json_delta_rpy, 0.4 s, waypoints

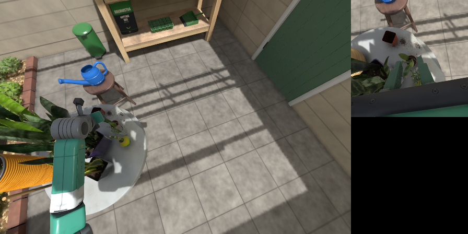R 451 406 819, 50 27 -82, 48 -88 0, 31. Camera 256 3 1371, 36 2 -93, 5 -100 0

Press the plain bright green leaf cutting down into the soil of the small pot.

{"arm": {"position": {"x": 2.3, "y": -0.1, "z": 0.0}, "rotation": {"roll": 0.3, "pitch": 0.0, "yaw": 0.0}}}
